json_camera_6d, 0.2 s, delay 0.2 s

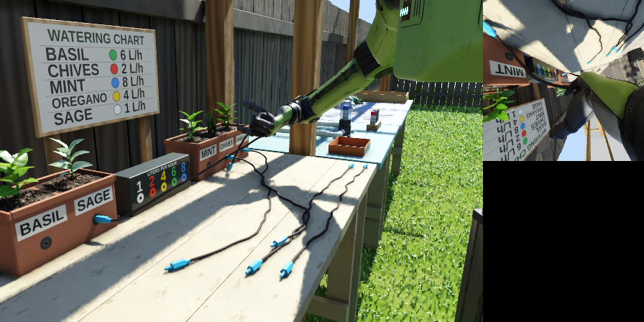R 8 -130 1101, -93 -31 -17, -16 80 -58, 55, tips 15 0 124, 15 95 126, 6 44 74, -10 40 66. Base. Camera 370, 0 -96 -26
{"arm": {"position": [0.008, -0.130, 1.101], "rotation": [-0.317, 0.517, 0.795, -0.162, 0.797, -0.582], "gripper": 0.055, "thumb": [0.015, 0.000, 0.124], "index": [0.015, 0.095, 0.126], "middle": [0.006, 0.044, 0.074], "ring": [-0.010, 0.040, 0.066]}, "base": [0.000, 0.000, 0.000]}

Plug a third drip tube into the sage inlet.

{"arm": {"position": [0.009, -0.129, 1.101], "rotation": [-0.317, 0.517, 0.795, -0.162, 0.797, -0.582], "gripper": 0.054, "thumb": [0.015, -0.001, 0.125], "index": [0.015, 0.095, 0.126], "middle": [0.006, 0.044, 0.074], "ring": [-0.010, 0.040, 0.066]}, "base": [0.000, 0.000, 0.000]}
